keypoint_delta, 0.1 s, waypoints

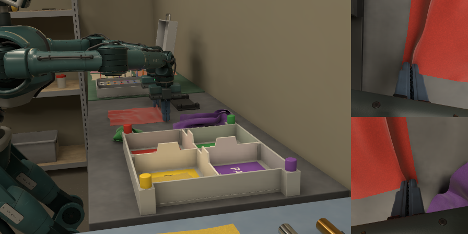R -49 385 1476, 0 100 2, 98 0 20, 2. L -95 386 1702, -1 100 0, -98 -1 -19, 2. Base. Camera 401, -1 25 97, 100 4 0

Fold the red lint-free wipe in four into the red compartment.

R506501501478500495523500505 L507501501476499495521500504 B500500500
